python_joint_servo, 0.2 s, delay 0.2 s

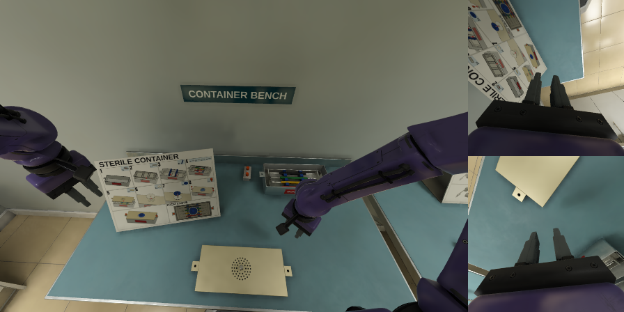R joints 147 23 11 137 -61 -33 120, 342 -228 945, 0 -1 -100, 76 65 -1, 30. L joints 170 -10 -23 120 33 -65 43, 405 347 1138, 0 0 -100, -82 57 0, 22. Torso joints 821. Base. Camera 130 -8 1538, 69 -6 -72, -9 -100 0
right.servo_j([2.566, 0.408, 0.184, 2.398, -1.058, -0.568, 2.099])
right.gripper.move(0.030)
left.servo_j([2.961, -0.169, -0.394, 2.091, 0.581, -1.128, 0.749])
left.gripper.move(0.022)
torso.move(0.821)
base.move(0.000, 0.000, 0.000)

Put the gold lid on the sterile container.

right.servo_j([2.421, 0.153, 0.453, 2.388, -1.184, -0.486, 2.172])
